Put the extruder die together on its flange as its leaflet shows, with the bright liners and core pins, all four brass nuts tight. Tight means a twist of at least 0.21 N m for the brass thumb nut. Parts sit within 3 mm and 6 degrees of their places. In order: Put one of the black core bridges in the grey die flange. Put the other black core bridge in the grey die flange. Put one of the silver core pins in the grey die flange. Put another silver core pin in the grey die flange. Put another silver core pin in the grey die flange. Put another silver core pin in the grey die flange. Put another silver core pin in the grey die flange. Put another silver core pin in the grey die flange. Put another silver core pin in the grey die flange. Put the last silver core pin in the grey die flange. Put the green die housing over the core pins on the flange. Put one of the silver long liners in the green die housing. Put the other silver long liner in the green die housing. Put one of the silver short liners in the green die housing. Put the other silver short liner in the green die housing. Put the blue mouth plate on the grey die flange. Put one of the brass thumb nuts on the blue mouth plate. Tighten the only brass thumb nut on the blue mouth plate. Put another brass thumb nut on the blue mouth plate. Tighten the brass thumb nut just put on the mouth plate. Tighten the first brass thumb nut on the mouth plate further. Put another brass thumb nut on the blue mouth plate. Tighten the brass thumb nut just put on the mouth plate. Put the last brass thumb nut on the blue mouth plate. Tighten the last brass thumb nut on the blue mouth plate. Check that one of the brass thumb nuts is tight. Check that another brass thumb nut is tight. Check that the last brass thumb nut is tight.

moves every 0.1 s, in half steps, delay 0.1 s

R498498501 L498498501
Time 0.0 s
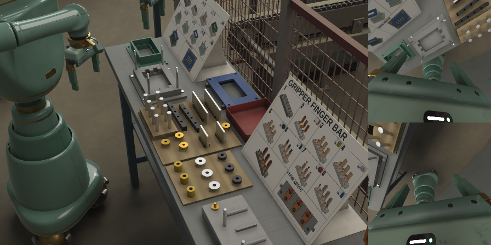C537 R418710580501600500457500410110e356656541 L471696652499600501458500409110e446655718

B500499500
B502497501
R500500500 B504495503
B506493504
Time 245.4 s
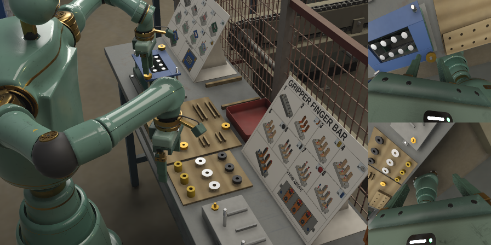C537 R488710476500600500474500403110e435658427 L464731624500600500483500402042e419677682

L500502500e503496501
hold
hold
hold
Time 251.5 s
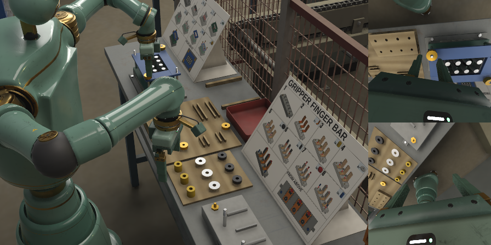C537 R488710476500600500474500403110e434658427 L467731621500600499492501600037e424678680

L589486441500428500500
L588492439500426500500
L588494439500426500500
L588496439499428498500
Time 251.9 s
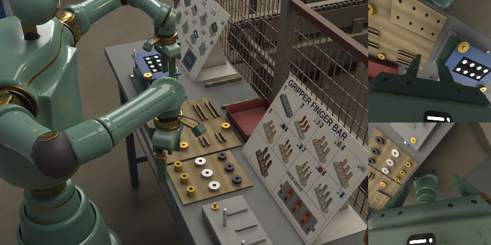C537 R488710476500600500474500403110e435658427 L483728611500600500450500587042e444674669

L590500439499426498500
L589504441499426498500
L589510441499426498500
L589520441499426498500
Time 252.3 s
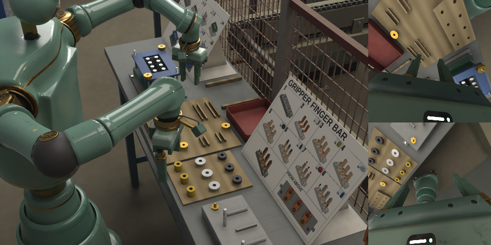C537 R488710476500600500474500403110e435658427 L504728597499600500410499543042e459670654

L588530439499428498500
L583546444499434498500
L575562451499440498500e535524409
L557582465499454498500e524540426
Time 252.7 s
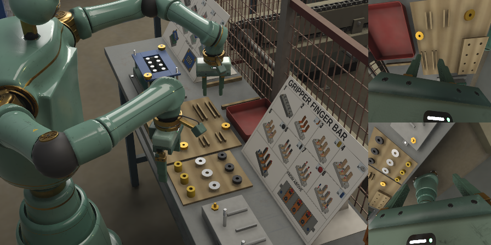C537 R488710476500600500474500403110e435658427 L523734584499600500400499492042e471672634

L540590476500468496500
L521582487500482496500
L509562496
L503536501499498498500
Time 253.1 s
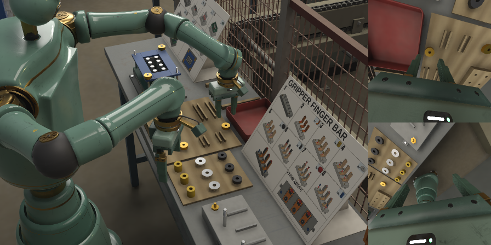C537 R488710476500600500474500403110e435658427 L532751578499600500406499467042e475681621

L498516501
hold
L498502501
hold
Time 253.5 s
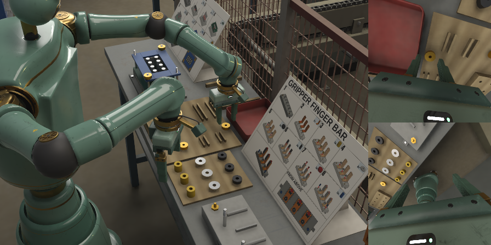C537 R488710476500600500474500403110e435658427 L532756578500600500406500466042e475684620

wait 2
L498516501
L497532499
L497542499
L502528499500500500460
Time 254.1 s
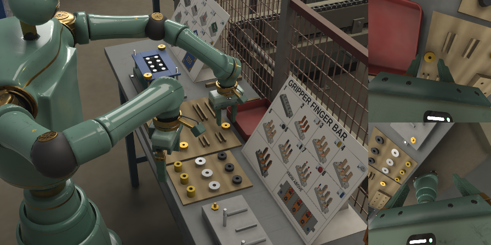C537 R488710476500600500474500403110e434659427 L531760578500600500406500466042e475686619

L500512500500500500460
L498502501500500500466
L498500501
L498498501
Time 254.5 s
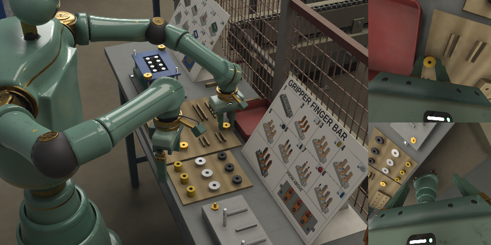C537 R488710476500600500474500403110e435658427 L532763578500600500406500466029e475688618

L498482501
L496458501
L493428505500494500500
L490406513500486500500e497438529
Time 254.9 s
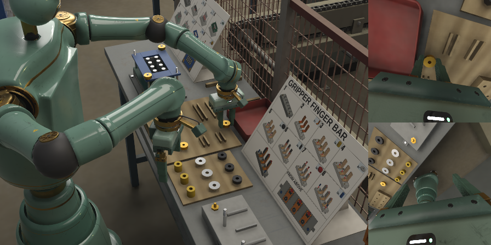C537 R488710476500600500474500403110e435659427 L531759578500600500406500466029e475686620

L482396524498474501500e491428542
L471400535499460503500
L460412550499444503500
L453428561501434502500
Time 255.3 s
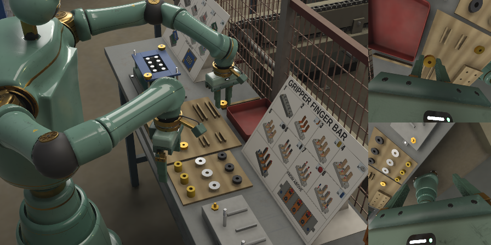C537 R488710476500600500474500403110e435658427 L528739583501600500414500449029e472672629

L450448565499430503500
L450464565499428503500
L450478565499426503500
L448486566499424503500
